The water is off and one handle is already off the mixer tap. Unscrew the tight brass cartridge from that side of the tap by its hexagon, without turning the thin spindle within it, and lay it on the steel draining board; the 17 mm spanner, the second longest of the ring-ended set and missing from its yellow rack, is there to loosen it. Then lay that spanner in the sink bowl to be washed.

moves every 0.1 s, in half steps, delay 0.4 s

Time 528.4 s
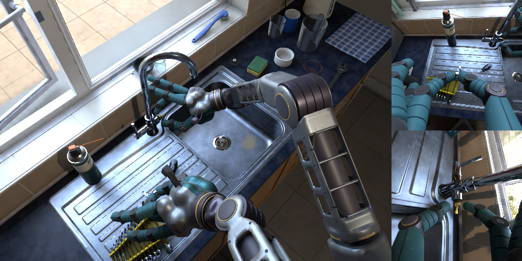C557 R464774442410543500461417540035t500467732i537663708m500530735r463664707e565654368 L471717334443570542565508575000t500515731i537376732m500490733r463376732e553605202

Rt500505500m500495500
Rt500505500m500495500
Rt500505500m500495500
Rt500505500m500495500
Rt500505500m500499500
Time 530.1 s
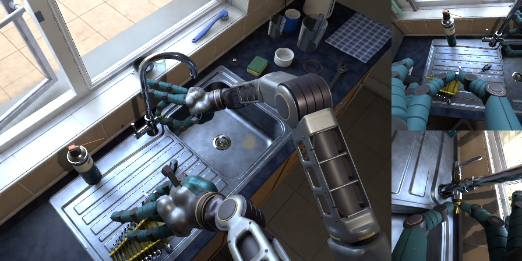C557 R464774442409543500461417540012t500478731i537644723m500519734r463644723e565654368 L471717334443570542565508575000t500515731i537376732m500490733r463376732e553605202

R510494503r500493503
R511494505i500496502r500494503
R512494508i500496502r500494503
R513494509i500496502r500493503
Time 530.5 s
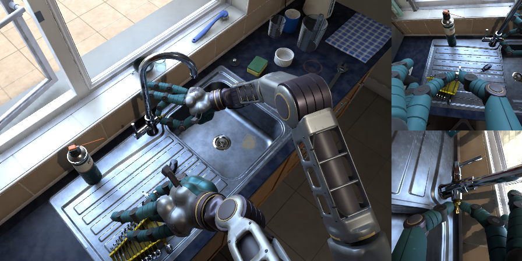C557 R464774442409543500461417540012t500479731i537636727m500519734r463637727e565654368 L471717334443570542565508575000t500515731i537376732m500490733r463376732e553605202

R518496513i500496502
R519496516
R522496518i500497501r500497501
R522494518
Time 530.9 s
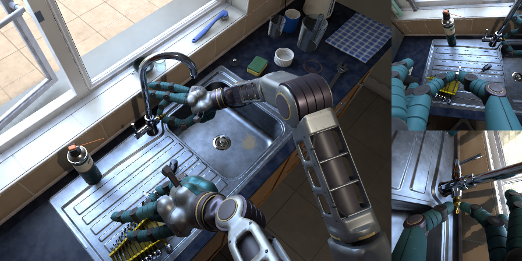C557 R466774444409542501461417539012t500479731i537632729m500519734r463630730e566655369 L471717334443570542565508575000t500515731i537376732m500490733r463376732e553605202

R516494513i500497501
R507494504i500496501
hold
hold
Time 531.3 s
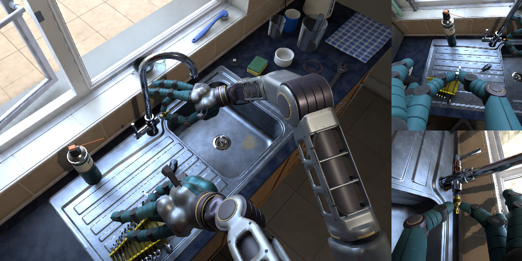C557 R470774447409543501461417539012t500479731i537629731m500519734r463625732e567656370 L471717334443570542565508575000t500515731i537376732m500490733r463376732e553605202

R504494497
R513492493498500499500
R527488487
R547482477497500496500
R564476467497500496500
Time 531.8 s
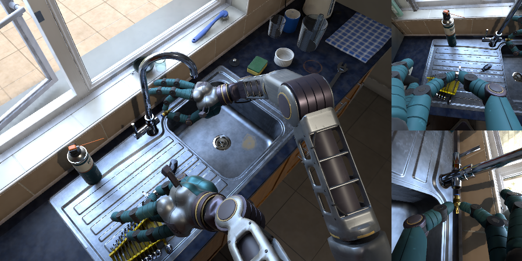C557 R471774448409542500461417539012t500479731i537624732m500519734r463624732e568657371 L471717334443570542565508575000t500515731i537376732m500490733r463376732e553605202

R573472461496500496500
R577474458496500494500 L504496497502500501500
R574474454495498493500
R572474451491498491500
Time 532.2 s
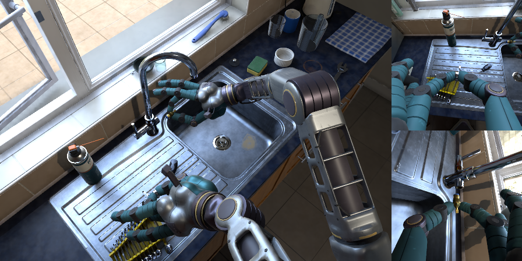C557 R480771444410544501460418541011t500479731i537624732m500518733r463624732e572650368 L471717334443570542565508575000t500515731i537376732m500490733r463376732e553605202

R563472442487498485500 L502494496
R553470430484498479500
R541468418479498474500
R533468411477500470500
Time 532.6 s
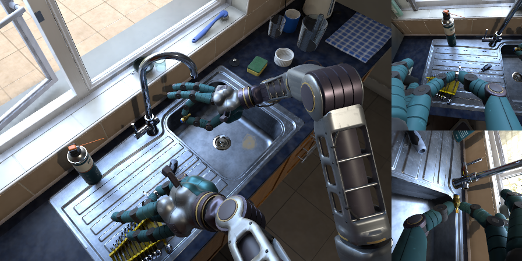C557 R496767435413549501457421544011t500479731i537624732m500518733r463624732e578639362 L471717334443570542565508575000t500515731i537376732m500490733r463376732e553605202

R529472411476500468500
R523476413476500468500
R510490422478500469500
R493508429479498471500
